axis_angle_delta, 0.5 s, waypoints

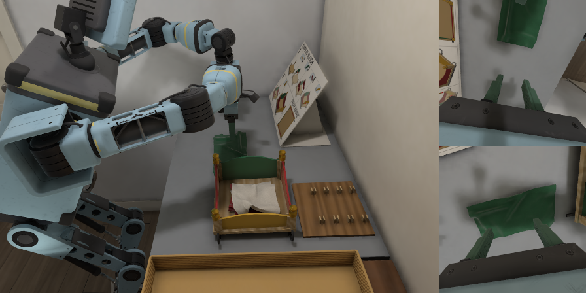R 556 44 870, -1 -1 -100, -22 -98 1, 83. L 581 237 926, 0 0 -100, -97 22 0, 40. Base. Camera 351 -964 1527, 12 81 -58, 98 -20 -7

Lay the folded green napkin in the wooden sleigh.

right position: -0.2 0.1 -1.2; rotation: -0.20 -0.81 -0.54 0.2
left position: 0.0 0.0 0.0; rotation: 0.05 -0.87 0.49 0.1
base: 0.0 0.0 0.0
